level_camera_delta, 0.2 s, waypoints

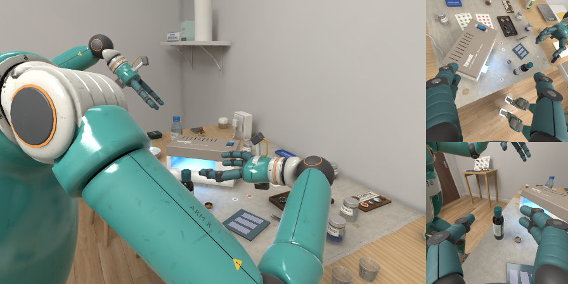R 14 276 606, -81 18 55, 56 0 83, 79, tips 0 -49 146, 12 48 147, -12 48 147. L -185 173 851, 68 72 -11, 7 -21 -98, 126, tips 0 75 145, 12 -74 147, -12 -74 147. Base. Camera 1226, 0 33 94, 100 -1 0

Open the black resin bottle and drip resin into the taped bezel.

R501534498499504501501t500499500i500501500m500501500 L538528474501506506500 B500500500
